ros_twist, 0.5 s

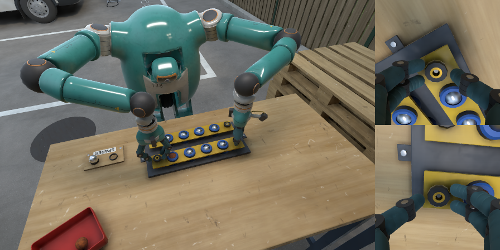R 462 -107 914, 0 0 -100, -14 99 0, 31, tips 0 -25 145, 12 23 146, -12 23 146. L 462 205 914, 1 0 -100, 86 -52 1, 31, tips 0 25 145, 12 -23 146, -12 -24 147. Base. Camera 924 -73 1493, -70 14 -70, 24 97 -5

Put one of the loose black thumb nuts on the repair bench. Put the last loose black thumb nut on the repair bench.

right_twist: {linear: {x: -0.005, y: 0.002, z: -0.001}, angular: {x: -0.01, y: -0.01, z: -2.21}}
right_gripper: {position: 0.031}
right_thumb: {thumb_x: 0.000, thumb_y: 0.000, thumb_z: 0.000}
right_index: {index_x: 0.000, index_y: 0.000, index_z: 0.000}
right_middle: {middle_x: 0.000, middle_y: 0.000, middle_z: 0.000}
left_twist: {linear: {x: -0.003, y: -0.003, z: 0.001}, angular: {x: 0.00, y: 0.00, z: -2.19}}
left_gripper: {position: 0.032}
left_thumb: {thumb_x: 0.000, thumb_y: 0.000, thumb_z: 0.000}
left_index: {index_x: 0.000, index_y: -0.003, index_z: 0.000}
left_middle: {middle_x: 0.000, middle_y: 0.000, middle_z: 0.000}
cmd_vel: {linear: {x: 0.000, y: 0.000}, angular: {z: 0.000}}
